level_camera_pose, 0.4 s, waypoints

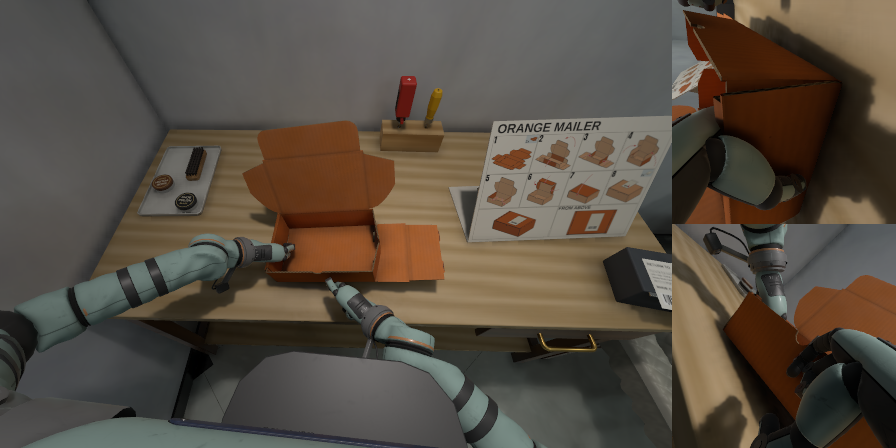R -2 605 204, -30 88 36, -55 -47 69, 26, tips 13 13 91, 13 65 92, 5 37 62. L -144 631 341, 6 78 62, -100 4 5, 6, tips 12 -31 104, 18 -50 105, 4 -50 104. Base. Head 5 52. Camera 653, -1 84 55, 100 1 0
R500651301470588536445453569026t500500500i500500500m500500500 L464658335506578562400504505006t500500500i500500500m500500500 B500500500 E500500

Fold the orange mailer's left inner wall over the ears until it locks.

R485657306469587538445451568026t500499500m500499500 L464659335507577564400505505000t501493498i500503499 E499499
